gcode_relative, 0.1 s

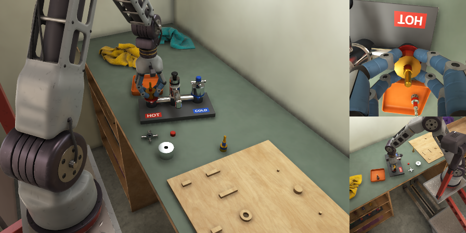R 659 351 83, -1 -1 -100, -98 20 1, 16, tips 20 -15 145, 18 17 145, -18 17 146, -18 -17 145. Base. Camera 348 -484 690, 34 69 -64, 90 -44 -1

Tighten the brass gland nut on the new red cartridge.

G91 G1 X0.0 Y0.0 Z0.0 A-0.2 B-0.1 C-12.2 S1.5
